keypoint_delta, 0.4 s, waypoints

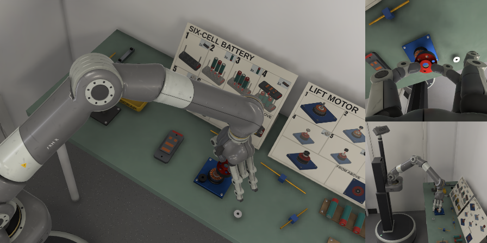R 246 1074 605, 1 100 0, 54 0 -84, 23, tips 0 -25 158, 30 104 173, 0 21 160, -30 108 170. Camera 1984, 8 81 58, 100 -10 0

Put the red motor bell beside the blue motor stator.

R573527459505501489490501513t500510494i500505496m500485493r500492505
